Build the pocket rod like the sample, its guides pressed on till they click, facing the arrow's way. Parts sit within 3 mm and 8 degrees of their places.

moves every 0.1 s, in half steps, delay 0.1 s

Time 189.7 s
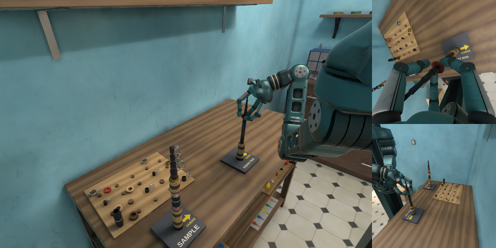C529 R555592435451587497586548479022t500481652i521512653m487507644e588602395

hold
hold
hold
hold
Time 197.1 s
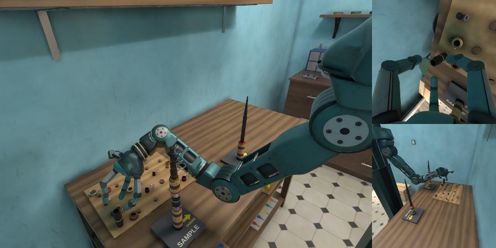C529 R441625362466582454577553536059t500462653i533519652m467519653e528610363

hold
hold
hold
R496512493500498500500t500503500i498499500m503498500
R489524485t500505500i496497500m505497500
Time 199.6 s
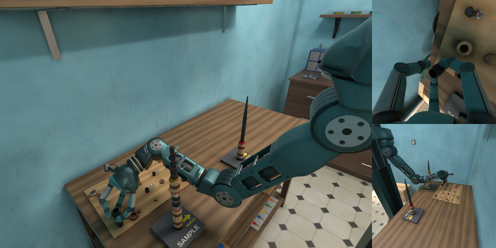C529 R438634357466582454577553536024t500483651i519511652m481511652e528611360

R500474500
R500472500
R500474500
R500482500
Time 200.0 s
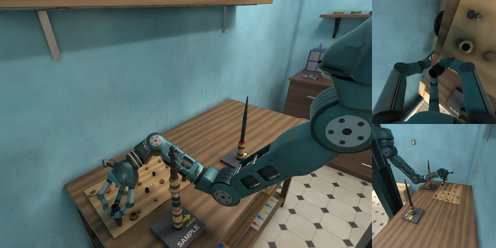C529 R438629357466582454577553536024t500483650i519511652m481511652e527611360

R500492500499500499500
hold
hold
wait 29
R502492517501504504500
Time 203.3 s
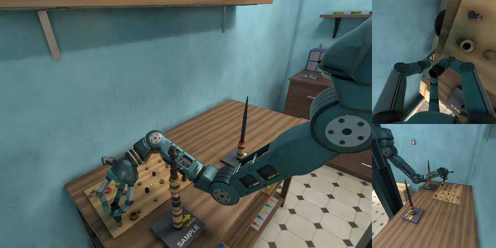C529 R438627357466582453577553536024t500483650i519511652m481511652e526610361

R502484536503510506500
R504480553503518506500
R505480565503526506500
R506484575501532504500
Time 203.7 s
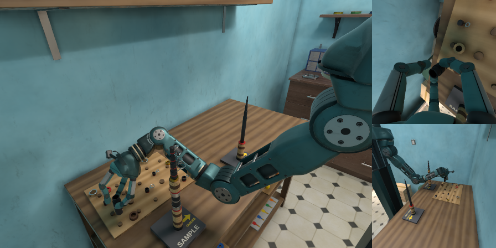C529 R438624364460581457578555531024t500483650i519511652m481511652e528610362

R507488577500536503500
R509490578498536504500
R508492581497536503500
R508496581496536501500
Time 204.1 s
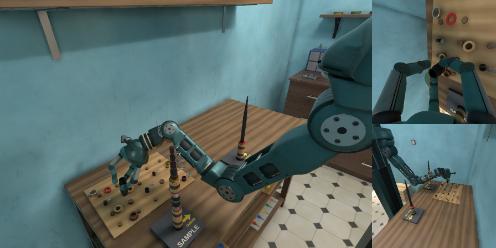C529 R439621381448579469581557510024t500483650i519511652m481511652e532612365

R508498584494536503500
R510500585494538503500
R508502587493538501500
R510504588493536501500
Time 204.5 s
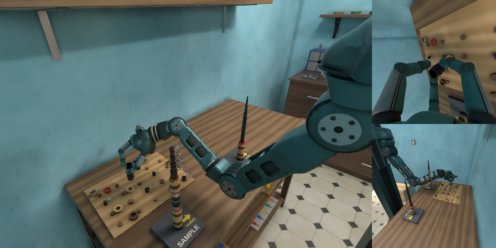C529 R441621399440578481580558485024t500483650i519511652m481511652e535612368

R509506591493536501500
R509510591492534500500
R508514587493532498500
R507516577492526497500
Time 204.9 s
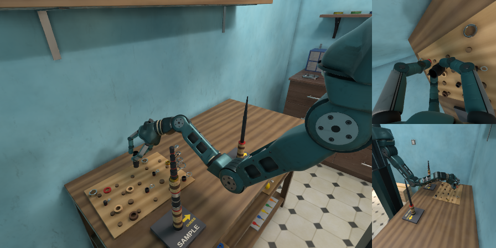C529 R443622419436576492573557461024t500483650i519511652m481511652e536610373

R505516563492520494500
R505518544492512494500
R504516529495506494500
R501510516497504497500
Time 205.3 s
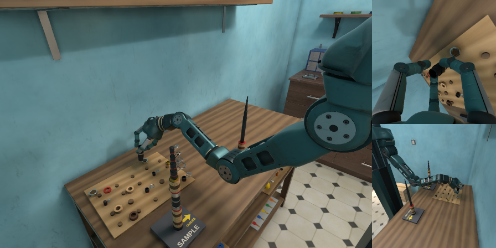C529 R444627434438579496568550446024t500483650i519511652m481511652e534605379

hold
hold
R501498499
hold
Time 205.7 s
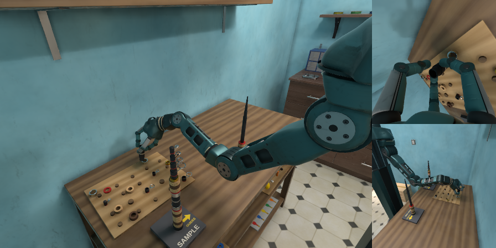C529 R444627435439579496567549445024t500483650i519511652m481511652e534605379

hold
hold
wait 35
R503504506
R505510512
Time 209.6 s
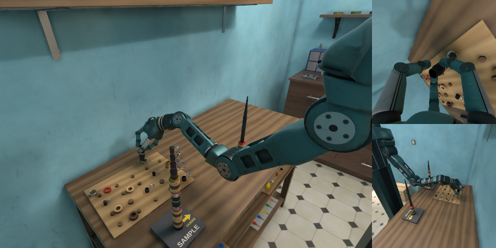C529 R445628436439579497567550445024t500483650i519511652m481511652e534605380

R505512514499500499500
R504512513500500497500
R502510509
R503510503
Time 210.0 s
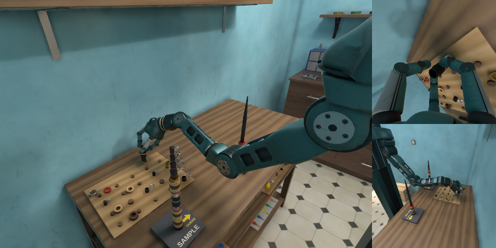C529 R445630438440580496568549445024t500483650i519511652m481511652e534604381

R503506503
R501504504
R503502506
R503500506
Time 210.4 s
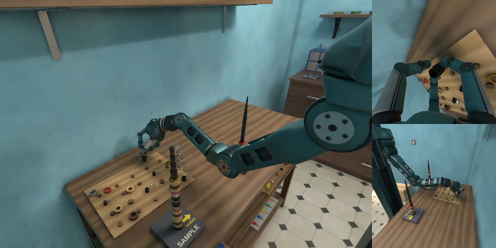C529 R446631439440580497568549445024t500483650i519511652m481511652e534604381

R500500500506500497500
R497500494514500495500
R496504490517500492500
R495506488517500492500
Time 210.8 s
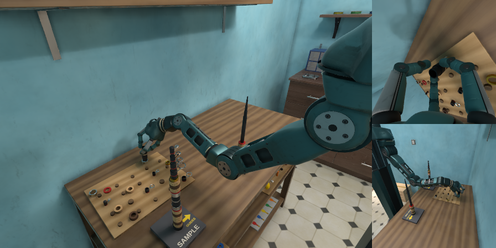C529 R446632439442581502569551448024t500483650i519511652m481511652e534605380

R496508490516500494500
R498510491513500496500
R499508496509500498500
R499508499
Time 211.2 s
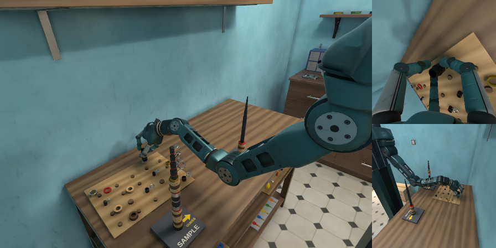C529 R445634437445583511571553454024t500483650i519511652m481511652e534607376

R500506500
hold
hold
hold
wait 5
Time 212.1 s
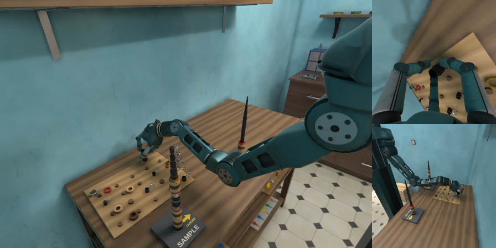C529 R445634437446583511571553454024t500483650i519511652m481511652e534608376

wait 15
Rt500497500i496498498m503498498
Rt500491502i502501500m498501500
Rt500487502i507504501m493504501
Ri507504501m493504501
Rt500494500i506503500m494504500
Rm497502500
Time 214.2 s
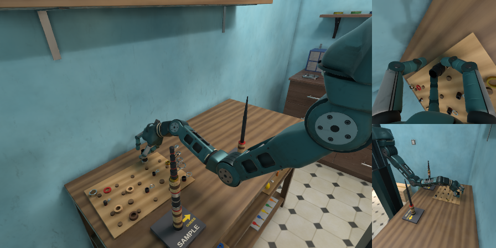C529 R445634437446583511571553454039t500472652i524514653m476514652e534608376

Rt500499500
R500502500
R500516500499500501500
R500530503494500503500
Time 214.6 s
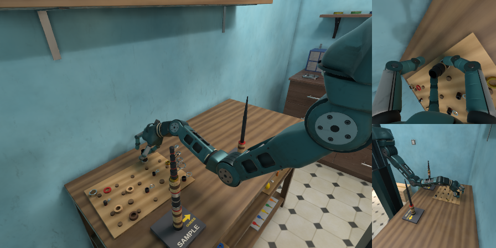C529 R445636437445583511571553454045t500469652i527516652m473515652e534608376

R500536503494500503500
R500532503497500503500
R501522501
hold
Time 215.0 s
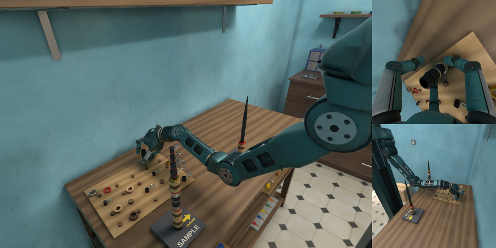C529 R445642438444582509570553453045t500469652i526515652m473515652e535608376

Ri500500501
hold
Rt500502500i499500501m502499500
R499502499t500508500i495497500m506496500
R499504499t500512500i491495500m510494500
Rt500502499i496498499m503498499
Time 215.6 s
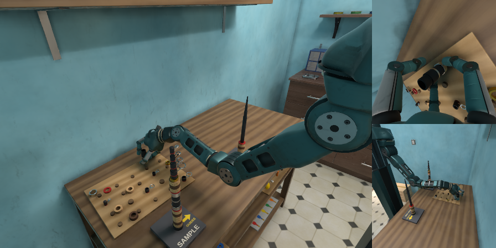C529 R445642438444582509570553453037t500474652i523513652m476514652e535608376

R500502500t500504498i492496497m507496497
hold
Rt500504499i493496497m507496497
R500496500m507496498
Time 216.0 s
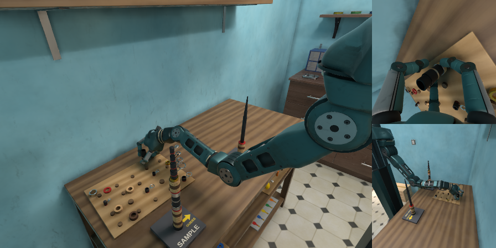C529 R445643438444582509570553453028t500480651i520512652m479512652e535608376

R500490500
R500480500i493496498
R500472500
R500472500
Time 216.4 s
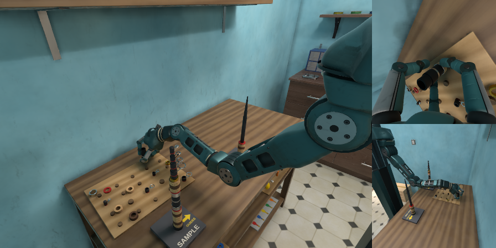C529 R445639438444582509570553453027t500481650i520511652m480512652e535608376

R500476500
R501486501
hold
hold
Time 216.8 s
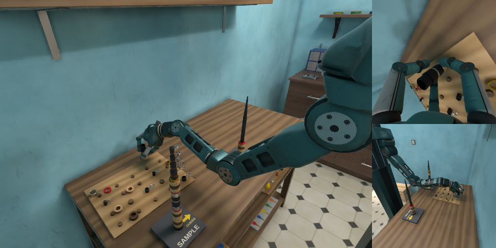C529 R445636438444582509570553453027t500481650i520511652m480512652e534607377

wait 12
R499498499
R500490500e500490500
R500476500e500474500
R500460500e500462500
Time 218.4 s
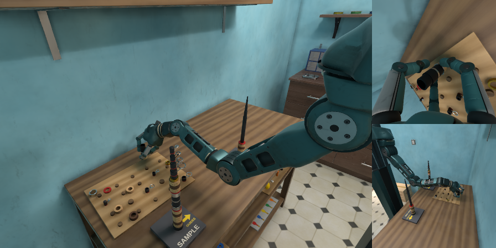C529 R445634438444582509570553453027t500481650i520511652m480512652e534605377

R500454500e500458500
R500454500e500458500
R500462500e501460499
R500478500e501472499
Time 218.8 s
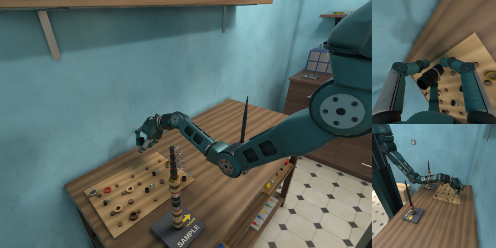C529 R445626438444582509570553453027t500481650i520511652m480512652e534598377

hold
hold
hold
hold
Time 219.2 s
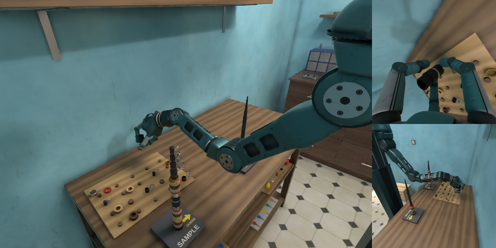C529 R445623438444582509570553453027t500481650i520511652m480512652e534594377

hold
hold
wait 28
R508482500505500506500
R517460498509502510500
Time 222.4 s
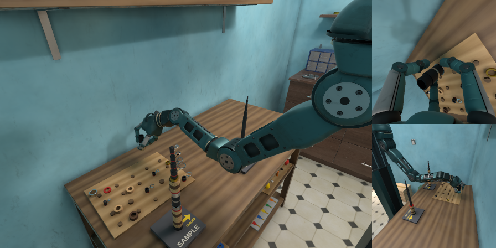C529 R445623438443582509570553453027t500481650i520511652m480512652e534594377

R526442499511502515500
R531430499510500518500
R540418499506496519500
R545410500502494517500
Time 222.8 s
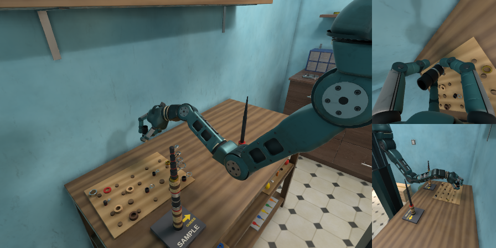C529 R451609438434574515563565457027t500481650i520511652m480512652e539599374

R550408501501490516500
R554408500499488514500
R557406500501488513500
R559408500504488510500
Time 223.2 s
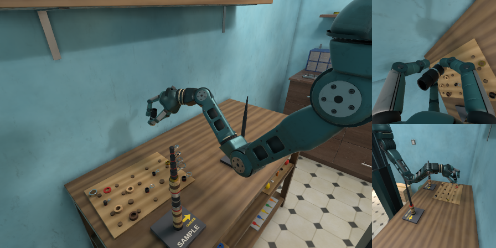C529 R464586438424565510557573463027t500481650i520511652m480512652e546599378

R562410500507486507500
R567414499507486505500
R569418499510486502500
R574422498511488501500
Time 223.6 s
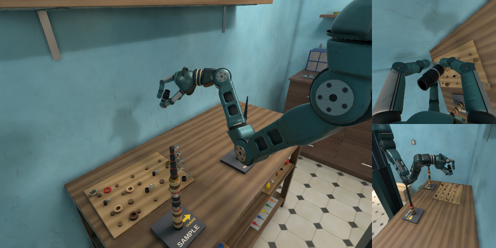C529 R476569437421561507557577471027t500481650i520511652m480512652e549595385

R579426499513488496500
R584432500513488494500
R589440500513490491500
R595450501513494488500
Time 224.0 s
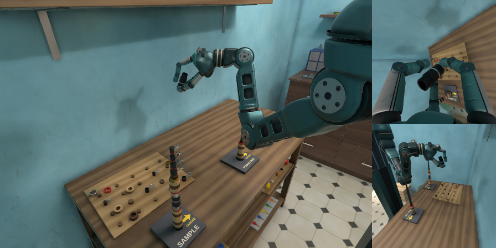C529 R494554437423563506561577484027t500481650i520511652m480512652e556588396

R600462501511496485500
R603476501508496482500
R605492500501494480500
R605506500494496478500
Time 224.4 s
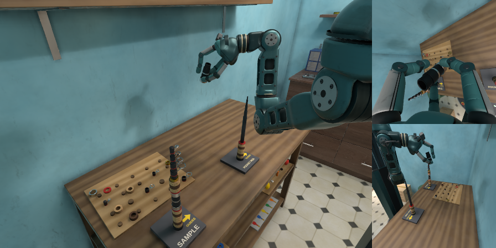C529 R519547437431572508572569493027t500481650i520511652m480512652e571579406

R603520498486494478500
R601530495480494481500
R595536492477496483500
R588536490478500488500
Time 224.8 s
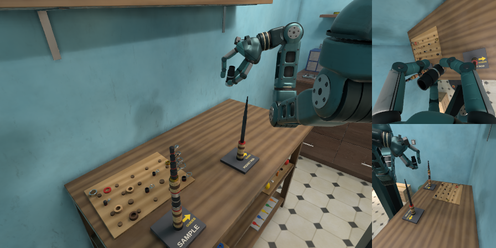C529 R541553436442581496581557487027t500481650i520511652m480512652e584576407

R577532493485504492500
R565524495490508495500
R550512496497510497500
R538504498501510499500
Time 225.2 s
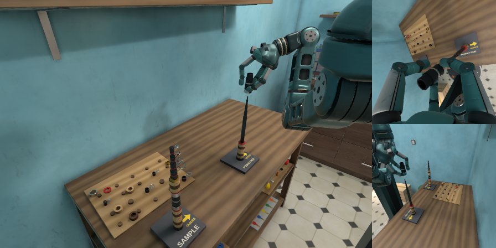C529 R555558435445583492582553479027t500481650i520511652m480512652e591577404

R520500498
R506498500
R499498501500500497500
hold
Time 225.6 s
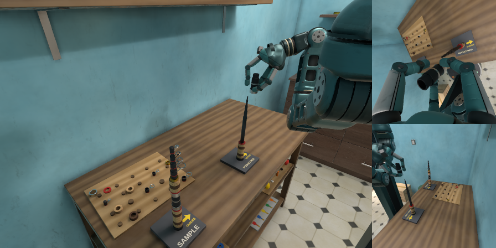C529 R559559434445584494582552477027t500481650i520511652m480512652e595577403

hold
hold
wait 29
R487506509
R477514516
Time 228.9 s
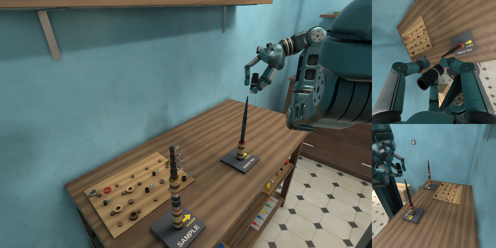C529 R559558434446584494582552477027t500481650i520511652m480512652e594577403

R479530513
R488546508
R496558504
R500562500
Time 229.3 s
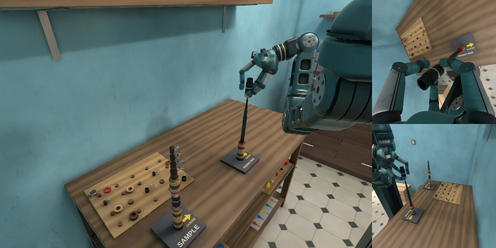C529 R555565437446584494582552477027t500481650i520511652m480512652e591581402

R501562499
R500558500
R500552500
R500544500
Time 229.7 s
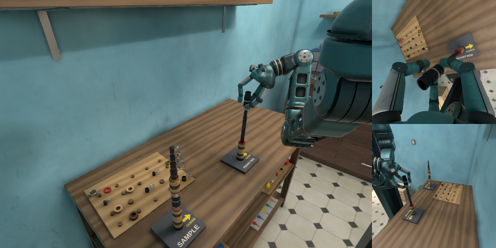C529 R555578437446584494582552477027t500481650i520511652m480512652e589589395

R500534500
R500528500
R500532500
R500544500
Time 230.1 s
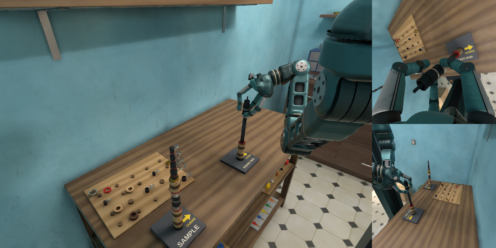C529 R555586437446584495582552477026t500481650i519511652m480512652e588593391

R499558499
R499570499
R500580497
R500582497
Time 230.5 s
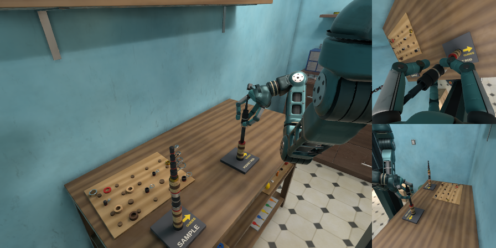C529 R555599438446584494582552477026t500481650i520511653m480511652e586598385

R500572500
R500558500
R499542499500500500500
R499528499
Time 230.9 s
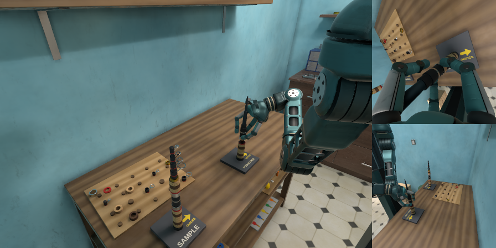C529 R555615437446584494582552477026t500481650i520512653m481511652e584603378

R500516500
hold
hold
hold
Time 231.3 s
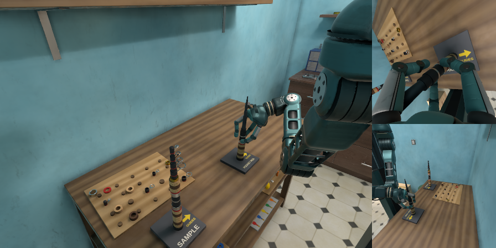C529 R555618437445584494582552477026t500481650i520512653m481511652e584603378

hold
hold
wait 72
R500502500m505497498
R500500500t500497501i497498498m502499499
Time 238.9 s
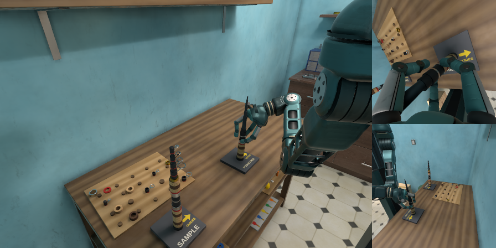C529 R555618437445584494582552477026t500481650i520512653m481511652e584603378

Rt500492501i503502499m496502500
R500500500t500489502i506504500m493504501
R508496503t500491501i507504500m493504501
R518492508m494503501
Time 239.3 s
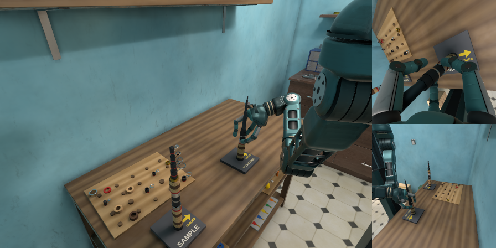C529 R555618437446584494582552477038t500472652i524514652m476514652e584603378

R533492516i502501500m498501500
R544494522
R551496527497502500500
R557498527494506503500
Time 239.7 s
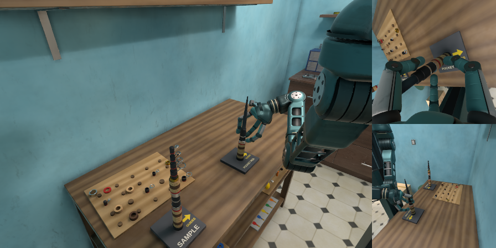C529 R561616441445584494582552477046t500469652i527516652m473515652e587600381

R564498523494512503500
R567496515499518501500
R559494500507520496500
R546490485517520492500
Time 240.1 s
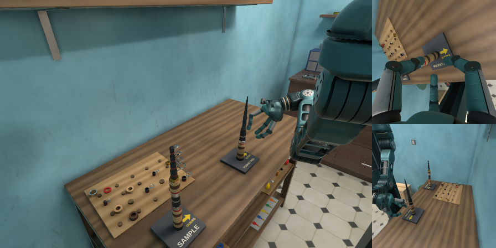C529 R575616446443582496579553468045t500469652i527516652m473515652e595596385

R528488472525520489500
R515486463528518486500
R498482456529516487500
R483480451529516487500
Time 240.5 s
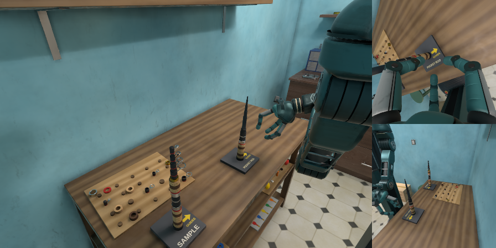C529 R582613440453585521578552466045t500469652i527516652m473515652e593605370

R462476443529514490500
R444474440527512494500
R427476442523506498500
R414478446518500502500
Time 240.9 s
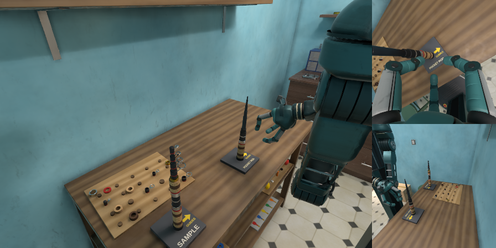C529 R573608428461581543578554469045t500469652i527516652m473515652e581613352

R405480454514494506500
R403482461511488509500
R401484468508482509500
R399486475507480510500
